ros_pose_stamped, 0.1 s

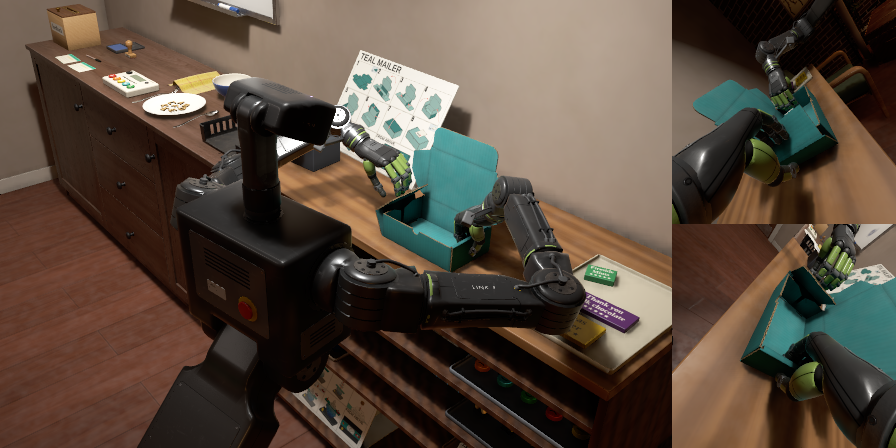R 514 -126 32, 12 -2 -99, 24 97 1, 4, tips 15 42 121, 20 60 125, 4 63 125, -13 66 121, -28 67 109. L 539 126 86, 9 -40 -91, 4 92 -40, 40, tips 15 -19 124, 21 -74 125, 4 -74 125, -13 -75 121, -28 -77 109. Base. Camera -675 -811 878, 64 59 -50, 67 -74 -1
right_pose: {position: {x: 0.5141, y: -0.1259, z: 0.0324}, orientation: {x: 0.123, y: 0.991, z: -0.004, w: 0.061}}
right_gripper: {position: 0.0043}
right_thumb: {thumb_x: 0.0154, thumb_y: 0.0422, thumb_z: 0.1211}
right_index: {index_x: 0.0202, index_y: 0.0602, index_z: 0.1247}
right_middle: {middle_x: 0.0042, middle_y: 0.0629, middle_z: 0.1247}
right_ring: {ring_x: -0.0127, ring_y: 0.0658, ring_z: 0.1210}
right_little: {little_x: -0.0279, little_y: 0.0673, little_z: 0.1088}
left_pose: {position: {x: 0.5388, y: 0.1257, z: 0.0864}, orientation: {x: 0.009, y: 0.978, z: -0.203, w: 0.049}}
left_gripper: {position: 0.0396}
left_thumb: {thumb_x: 0.0152, thumb_y: -0.0193, thumb_z: 0.1243}
left_index: {index_x: 0.0211, index_y: -0.0737, index_z: 0.1255}
left_middle: {middle_x: 0.0039, middle_y: -0.0741, middle_z: 0.1252}
left_ring: {ring_x: -0.0126, ring_y: -0.0753, ring_z: 0.1213}
left_little: {little_x: -0.0279, little_y: -0.0772, little_z: 0.1091}
base: {forward: 0.0000, left: 0.0000, turn_left: 0.000}

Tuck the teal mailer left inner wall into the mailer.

right_pose: {position: {x: 0.5129, y: -0.1275, z: 0.0185}, orientation: {x: 0.124, y: 0.991, z: -0.010, w: 0.054}}
right_gripper: {position: 0.0000}
right_thumb: {thumb_x: 0.0189, thumb_y: 0.0627, thumb_z: 0.1115}
right_index: {index_x: 0.0199, index_y: 0.0468, index_z: 0.1201}
right_middle: {middle_x: 0.0045, middle_y: 0.0563, middle_z: 0.1226}
right_ring: {ring_x: -0.0123, ring_y: 0.0637, ring_z: 0.1204}
right_little: {little_x: -0.0276, little_y: 0.0653, little_z: 0.1086}
left_pose: {position: {x: 0.5385, y: 0.1035, z: 0.0872}, orientation: {x: 0.010, y: 0.987, z: -0.152, w: 0.049}}
left_gripper: {position: 0.0398}
left_thumb: {thumb_x: 0.0152, thumb_y: -0.0196, thumb_z: 0.1243}
left_index: {index_x: 0.0211, index_y: -0.0751, index_z: 0.1254}
left_middle: {middle_x: 0.0038, middle_y: -0.0742, middle_z: 0.1253}
left_ring: {ring_x: -0.0127, ring_y: -0.0752, ring_z: 0.1212}
left_little: {little_x: -0.0279, little_y: -0.0771, little_z: 0.1091}
base: {forward: 0.0000, left: 0.0001, turn_left: 0.000}
